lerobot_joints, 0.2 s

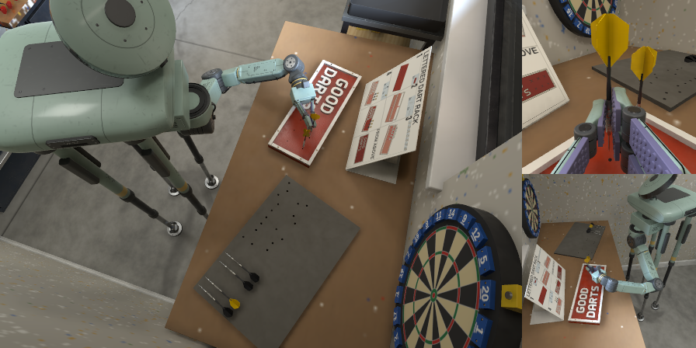R joints -87 56 77 116 48 71 59, 634 -12 104, 13 -98 -17, -99 -13 1, 5. Torso joints 607. Base. Camera 406 -584 1096, 2 37 -93, 99 -11 -3
{"j1.pos": -87.4, "j2.pos": 56.3, "j3.pos": 76.6, "j4.pos": 115.6, "j5.pos": 48.1, "j6.pos": 71.5, "j7.pos": 59.4, "grip.pos": 4, "t1.pos": 607.2, "forward.pos": 0.0, "left.pos": 0.0, "turn_left.pos": 0.0}

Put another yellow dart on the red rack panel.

{"j1.pos": -87.6, "j2.pos": 56.2, "j3.pos": 76.9, "j4.pos": 115.9, "j5.pos": 48.2, "j6.pos": 71.7, "j7.pos": 59.3, "grip.pos": 0, "t1.pos": 607.2, "forward.pos": 0.0, "left.pos": 0.0, "turn_left.pos": 0.0}
